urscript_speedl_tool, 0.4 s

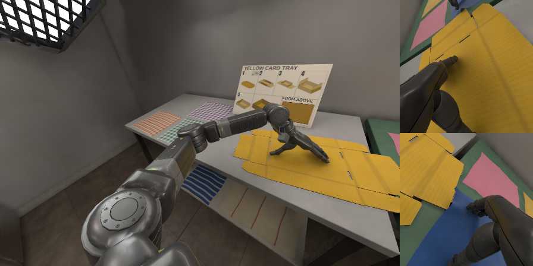R 579 427 140, 0 100 1, 57 -1 82, 96, tips 15 -12 123, 21 106 124, 4 106 125, -13 107 122, -28 104 102. L 325 445 376, 0 100 2, -95 -1 31, 96, tips 12 37 106, 26 -141 100, -1 -149 106, -17 -141 102, -30 -124 85. Base. Head 55 30. Camera 1281, -8 58 81, 99 13 0

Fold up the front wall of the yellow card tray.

speedl(in_tool([0.000, 0.000, 0.000, 0.00, 0.00, 0.00]), a=5) # right
rq_move(0) # right
set_thumb([0.000, 0.000, 0.000]) # right
set_index([0.000, 0.000, 0.000]) # right
set_middle([0.000, 0.000, 0.000]) # right
set_ring([0.000, 0.000, 0.000]) # right
set_little([0.000, 0.000, 0.000]) # right
speedl(in_tool([0.038, 0.010, -0.001, 0.00, 0.00, 0.00]), a=5) # left
rq_move(0) # left
set_thumb([0.000, 0.000, 0.000]) # left
set_index([0.000, 0.000, 0.000]) # left
set_middle([0.027, 0.022, 0.014]) # left
set_ring([0.000, 0.000, 0.000]) # left
set_little([0.000, 0.000, 0.000]) # left
set_base([0.000, 0.000, 0.000])
set_head([0.00, 0.00])
